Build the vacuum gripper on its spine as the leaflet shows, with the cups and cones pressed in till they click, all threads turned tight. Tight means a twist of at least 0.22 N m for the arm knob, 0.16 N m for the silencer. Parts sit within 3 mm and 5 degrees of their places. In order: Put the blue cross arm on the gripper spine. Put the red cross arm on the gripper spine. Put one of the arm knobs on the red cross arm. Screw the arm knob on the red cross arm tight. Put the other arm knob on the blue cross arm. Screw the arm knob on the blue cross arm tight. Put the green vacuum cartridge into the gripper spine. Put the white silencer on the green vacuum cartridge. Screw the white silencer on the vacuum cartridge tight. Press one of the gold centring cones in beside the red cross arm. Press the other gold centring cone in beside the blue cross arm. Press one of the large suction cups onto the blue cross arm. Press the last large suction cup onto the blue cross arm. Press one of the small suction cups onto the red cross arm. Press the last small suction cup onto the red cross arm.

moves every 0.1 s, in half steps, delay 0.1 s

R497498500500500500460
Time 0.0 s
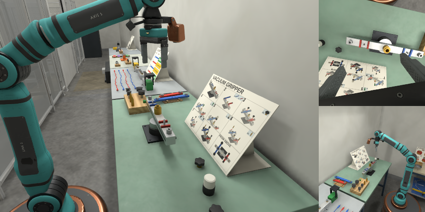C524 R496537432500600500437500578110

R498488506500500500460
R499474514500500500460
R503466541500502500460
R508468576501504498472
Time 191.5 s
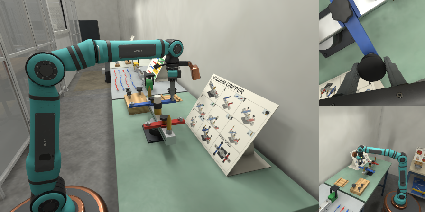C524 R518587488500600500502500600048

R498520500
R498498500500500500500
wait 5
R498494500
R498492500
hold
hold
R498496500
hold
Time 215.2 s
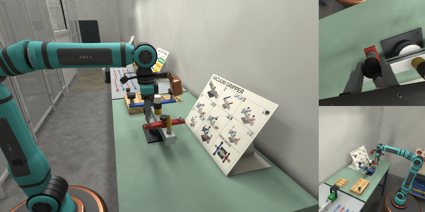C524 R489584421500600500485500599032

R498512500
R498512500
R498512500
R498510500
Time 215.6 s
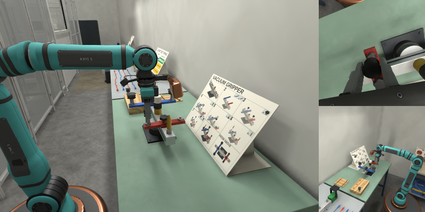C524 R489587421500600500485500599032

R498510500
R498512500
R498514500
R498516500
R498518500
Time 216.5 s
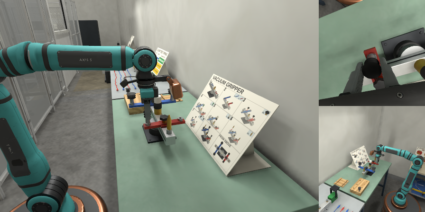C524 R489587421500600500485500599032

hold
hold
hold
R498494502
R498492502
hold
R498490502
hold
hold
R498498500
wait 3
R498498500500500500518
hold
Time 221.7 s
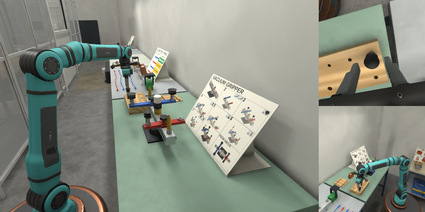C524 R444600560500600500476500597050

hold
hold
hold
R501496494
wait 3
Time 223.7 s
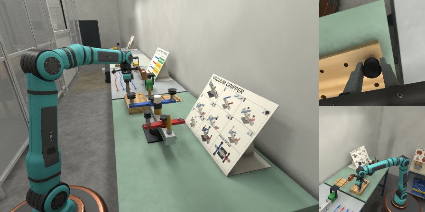C524 R444609560500600500476500597032

R500494498
R500480498
R501462496
R501438494
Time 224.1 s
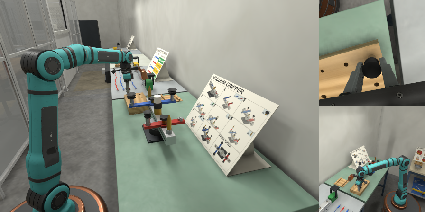C524 R444608560500600500476500597032

R502420492
R509400480
R519384465
R532378446
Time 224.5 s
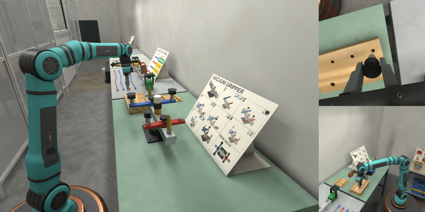C524 R445594559500600500476500597032

R539382431
R548392419
R553400410
R559410401
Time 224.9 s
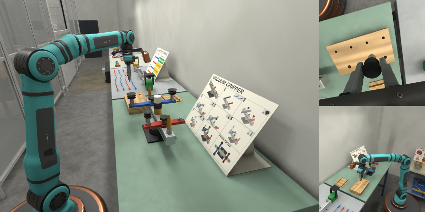C524 R452575547500600500476500597032

R560420395
R564432388
R567444385
R570462381
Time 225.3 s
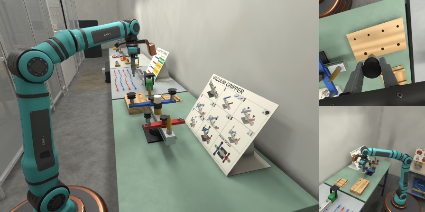C524 R463562530500600500476500597032

R573474380
R573488378
R573494376
R574498374
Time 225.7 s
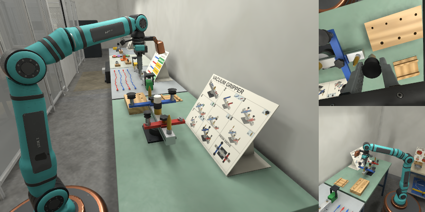C524 R475558510499600500476499597032

R574498374
R573498376
R573498376
R573500376
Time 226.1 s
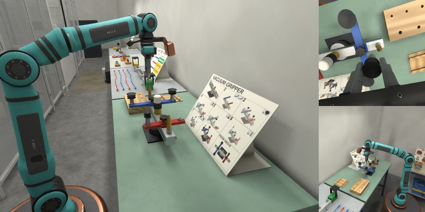C524 R488558489499600501476499597032

R573500376
R573500376
R573500376
R573500376
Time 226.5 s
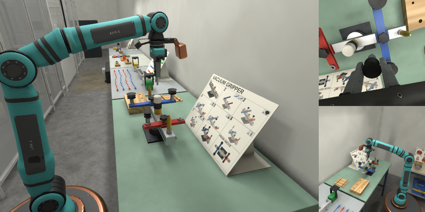C524 R500558468499600501476499597032

R573500376
R573502376
R573508380
R568534389
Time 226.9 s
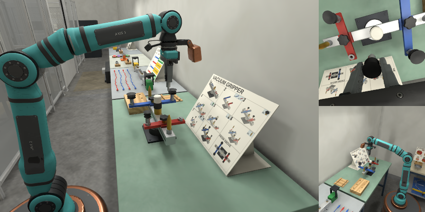C524 R513558448499600501476499597032

R559562401
R542590428
R528604453
R511594478
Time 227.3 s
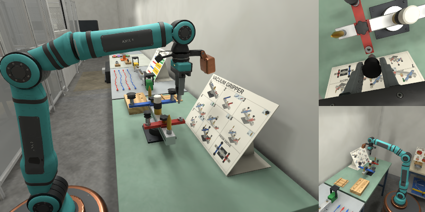C524 R522568432499600500476499597032

R504572493
R499540498
hold
hold
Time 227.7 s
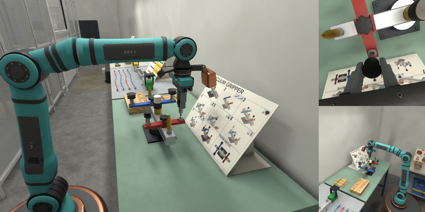C524 R524580430500600500476500597032

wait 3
R496496501
R495498503
hold
R495498503
hold
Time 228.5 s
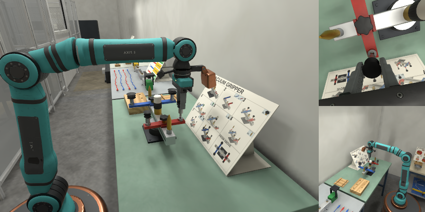C524 R523581430500600500476500597032

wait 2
R498500501
R498504501
R498508501
R498510500
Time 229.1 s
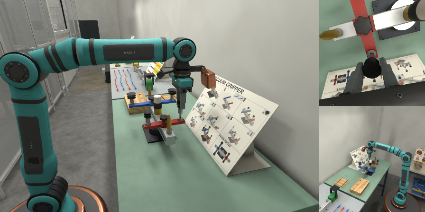C524 R523581430500600500476500597032

R496512499
R496512499
R496512501
R498512501
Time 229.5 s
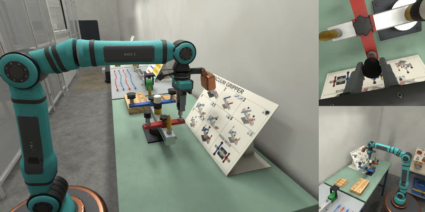C524 R523584430500600500476500597032

R498512501
R498512501
R498512501
R498510501
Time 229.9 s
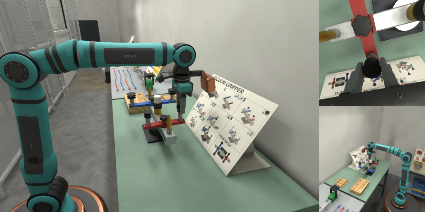C524 R523586430500600500476500597032

R498508501
R498510501
R498512501
R498514501
R498518501
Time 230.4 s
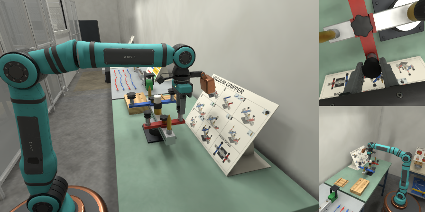C524 R523587430500600500476500597032

R498520501
R498520501
R498496501
hold
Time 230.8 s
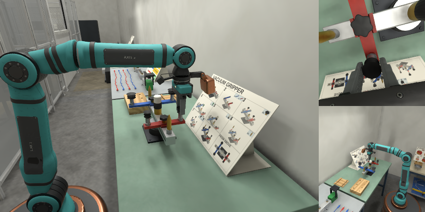C524 R523587430500600500476500597032

hold
R498494501
hold
hold
R498492501
R498490501
R498488501
hold
hold
R496496499
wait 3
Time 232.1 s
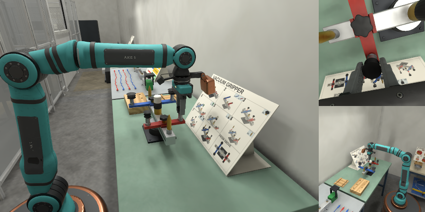C524 R523587430500600500476500597032

R498496501500500500518
hold
hold
R498498500
R498490500
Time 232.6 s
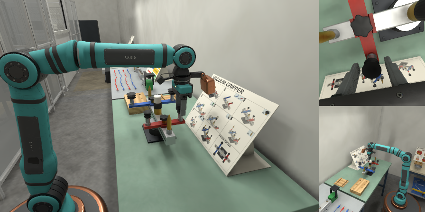C524 R523587430500600500476500597050

R498470500
R494442501
R488412499
R474394498
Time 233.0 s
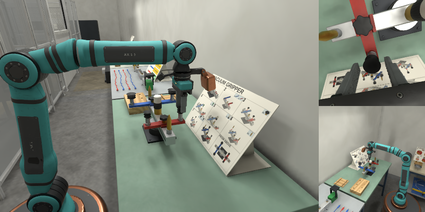C524 R523582430500600500476500597050

R452392493
R436406491
R434432490
R448458494
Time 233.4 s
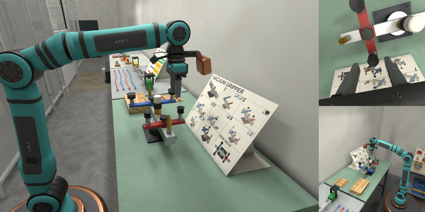C524 R516565429500600500476500597050

R470482497500498500500
R486492499
hold
hold
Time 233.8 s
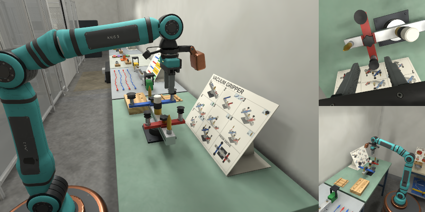C524 R511562428500600500476500597050

hold
hold
hold
hold
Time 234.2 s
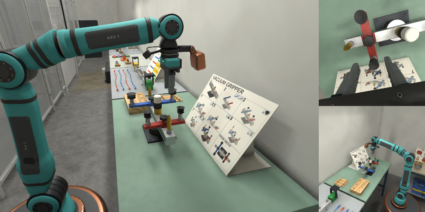C524 R511562428500600500476500597050

hold
hold
hold
hold
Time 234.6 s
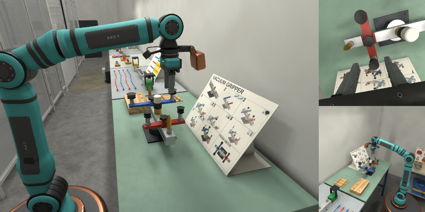C524 R511562428500600500476500597050

done
